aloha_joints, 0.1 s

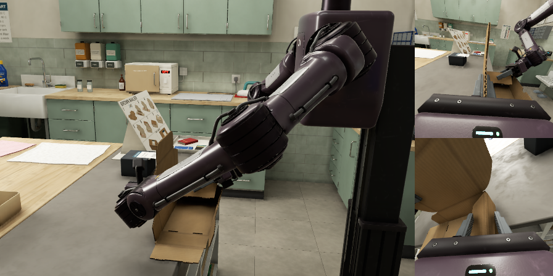R joints 42 43 -121 109 65 -41 74, 419 -90 55, 85 23 -47, 2 -91 -41, 48. L joints 53 48 -92 75 -5 61 49, 498 85 141, 0 -100 -8, -100 0 2, 2. Torso joints 862. Base. Camera 241 996 517, 13 -96 -26, -99 -14 2
[0.922, 0.838, -1.601, 1.301, -0.079, 1.060, 0.848, 0.02, 0.734, 0.743, -2.106, 1.904, 1.129, -0.721, 1.290, 0.44, 0.862, 0.000, 0.000, 0.000]

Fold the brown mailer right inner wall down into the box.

[0.917, 0.836, -1.598, 1.300, -0.074, 1.051, 0.845, 0.00, 0.576, 0.656, -2.076, 1.791, 1.355, -0.598, 1.181, 0.42, 0.863, 0.000, 0.000, 0.000]
